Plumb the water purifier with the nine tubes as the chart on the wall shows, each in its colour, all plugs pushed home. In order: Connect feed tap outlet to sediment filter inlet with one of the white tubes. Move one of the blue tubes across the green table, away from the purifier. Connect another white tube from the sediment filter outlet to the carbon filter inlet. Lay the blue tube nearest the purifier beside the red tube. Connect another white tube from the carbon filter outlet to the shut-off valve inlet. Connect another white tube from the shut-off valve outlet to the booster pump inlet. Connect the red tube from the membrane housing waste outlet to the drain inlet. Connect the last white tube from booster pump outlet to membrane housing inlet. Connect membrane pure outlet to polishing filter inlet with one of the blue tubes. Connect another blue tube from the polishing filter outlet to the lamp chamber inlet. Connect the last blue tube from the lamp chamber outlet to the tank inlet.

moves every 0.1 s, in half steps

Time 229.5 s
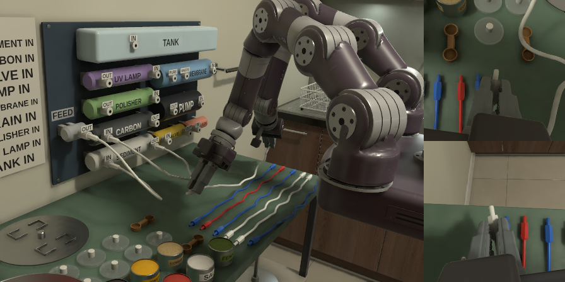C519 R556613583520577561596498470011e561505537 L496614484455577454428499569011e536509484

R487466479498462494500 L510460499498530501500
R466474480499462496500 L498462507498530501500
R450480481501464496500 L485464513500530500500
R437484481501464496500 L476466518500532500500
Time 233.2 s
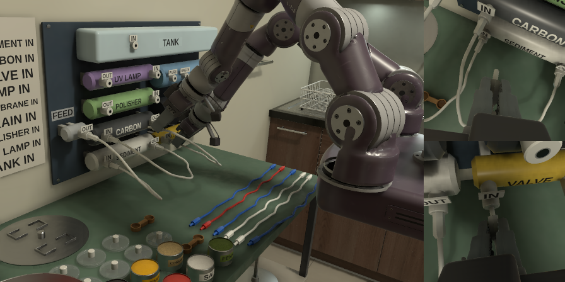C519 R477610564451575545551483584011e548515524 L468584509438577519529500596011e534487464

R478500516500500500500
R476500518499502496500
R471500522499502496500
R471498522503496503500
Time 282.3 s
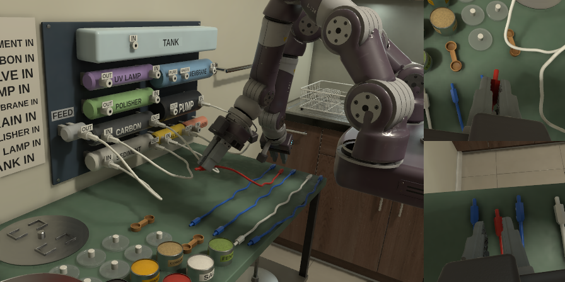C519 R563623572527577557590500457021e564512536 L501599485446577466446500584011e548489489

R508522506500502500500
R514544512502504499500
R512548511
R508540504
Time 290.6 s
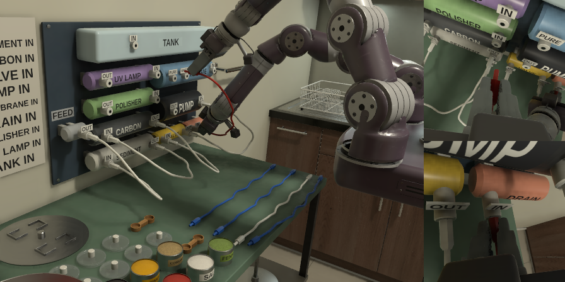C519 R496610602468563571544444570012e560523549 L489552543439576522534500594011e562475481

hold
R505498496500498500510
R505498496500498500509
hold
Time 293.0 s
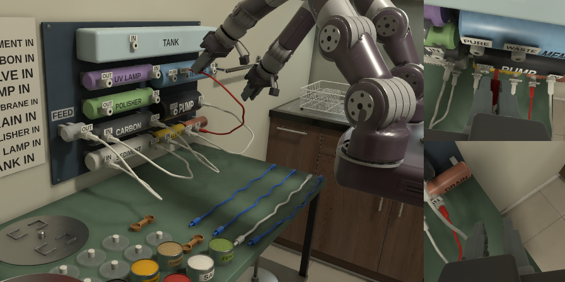C519 R533578602465577554584499555021e593481551 L490555570443576529553507585011e557486497

hold
hold
hold
R500500500
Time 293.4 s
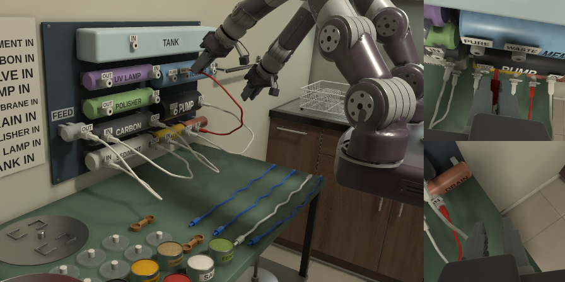C519 R533578602465577554584499555021e593481551 L490555570443577529553507585011e557486497

L501498497
hold
hold
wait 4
L502512514
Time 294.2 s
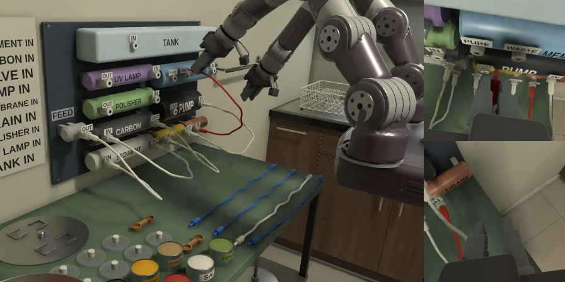C519 R533578602465577554584499555021e593481551 L490555570443576529553507585011e557486497

L504524532501500502500
R501498497 L502530539
L502526537503500501500
L498516526
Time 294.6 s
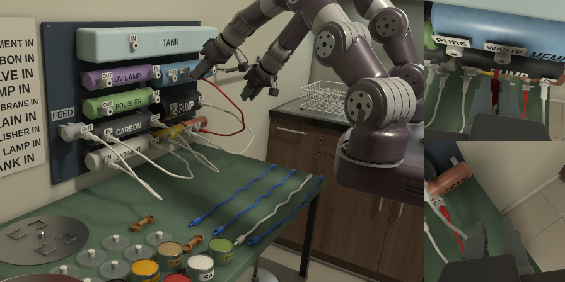C519 R533578602465577554584499555021e593481551 L490561578442576529552507585011e556493503

L494506515
L490500508
L485498507
L482496508
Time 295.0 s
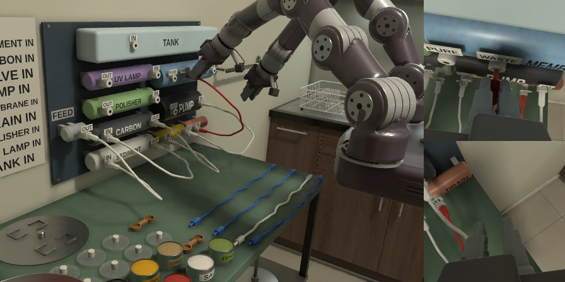C519 R533578602465577554584499555021e593481551 L487562581442576529553507585011e554497506

L480498509
L477496512499500498500
L473496513497498497500
L475496513501496502500
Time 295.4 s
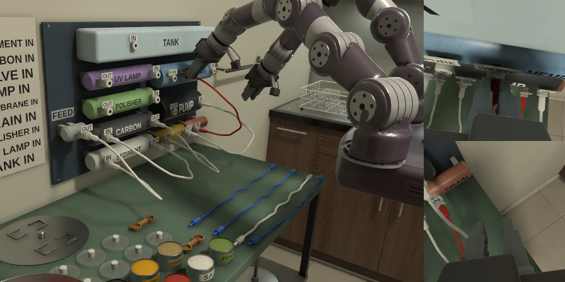C519 R534578602465576554584499555021e593481551 L485562582445579527552508585011e551503509

L482498510507494508500
L482498508508500512500
L482500508508506512500
L481498506504510505500
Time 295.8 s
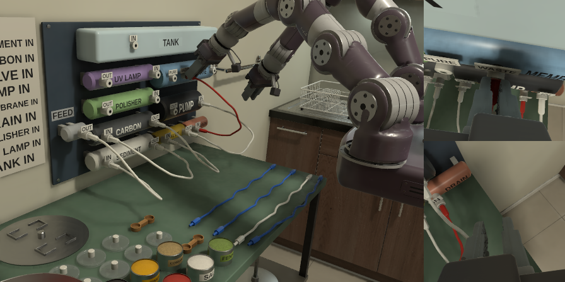C519 R534578602465576554584500555021e592481551 L485562582441575530552507585011e552502508

L481498506500510500500
L481498506
hold
hold
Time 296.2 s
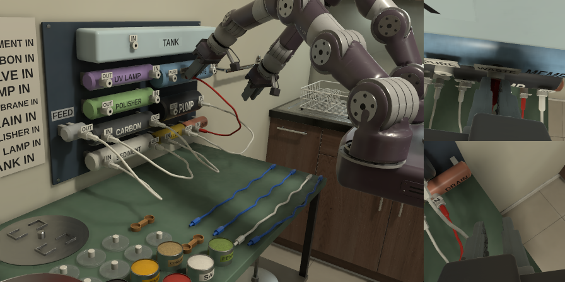C519 R534578602465576554584500555021e592481551 L485562582444577531555507583011e551501507

L494498500503498503500
L503498497503494503500
L506498494
hold
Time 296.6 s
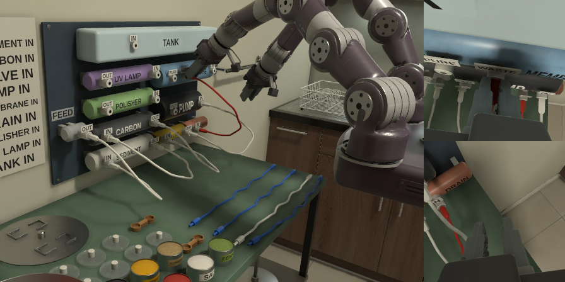C519 R533579603465577554584499555021e592481551 L485562582442576530553507585011e552499507

hold
hold
L504498494500498500510
hold
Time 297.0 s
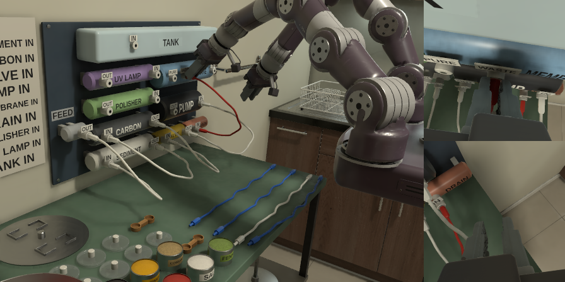C519 R533578602465577554584499555021e593481551 L485562582442576530552507585021e552499507

hold
hold
R505502496500502500500 L504496492
R526516489501512502500 L513478464500492500500
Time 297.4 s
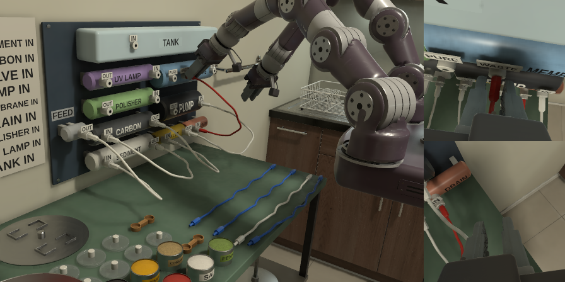C519 R534579602466577554585500553021e593481551 L486561581442576529552507585021e553499506

R550528479501522502500 L521464430500482500500
R556532473500524500500 L512480401501472497500
R552530472500522500500e483508493 L494510386501464497500
R546532472500524500500e479510494 L490536385501460497500
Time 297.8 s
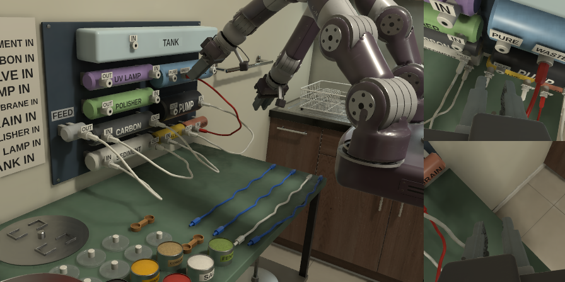C519 R545586597475577559592500538021e591482549 L487559561437575517533506594021e557487498

R544534475500524500500e479514492 L501550392501460497500
R546534474500524500500e478514490 L519556397499462498500
R548532474500524500500e477516488 L533556401499462498500
R547530470500526500500 L540558403501462497500
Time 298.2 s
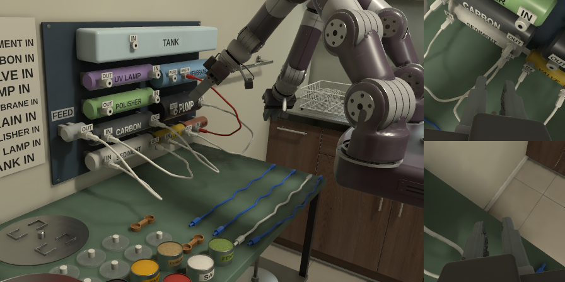C519 R555594592487577562598500520021e587485547 L491571540435576500506504600021e558484494

R547530470499526498500 L542560402501462497500
R545530471499526498500 L540560403501462497500
R543532469500526500500 L540562405500462500500
R542532467500526500500 L540562405500462500500
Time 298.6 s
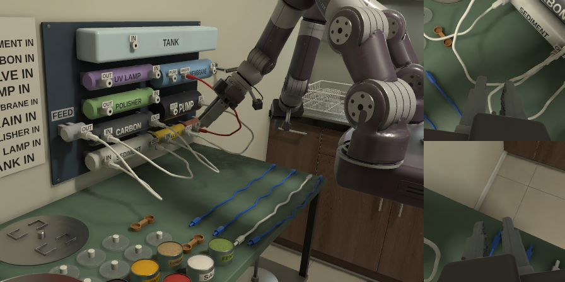C519 R564600585499577564600500501021e582489544 L499584520437576484479503598021e559484493

R542532467500526500500 L541562407501462497500
R542532467500526500500e487516492 L542562404501462497500e482516516
R539532466500526500500e475528483 L542562404500462500500
R537532465500526500500 L543562406500464500500
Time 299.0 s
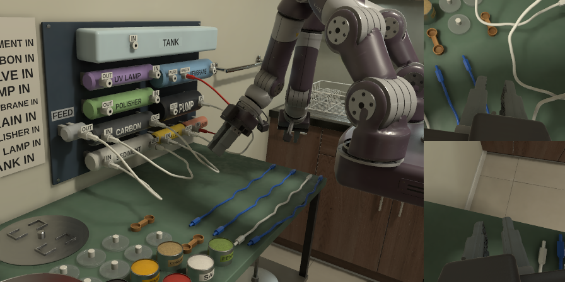C519 R572608578512577563598500482021e577495540 L508597500443576469454502589021e556488496

R536534463500526500500 L544562408502464499500
R536532461498526501500 L544560408502464499500
R536532461498524501500 L544560408500464500500
R533532460500524500500 L546560409500464500500
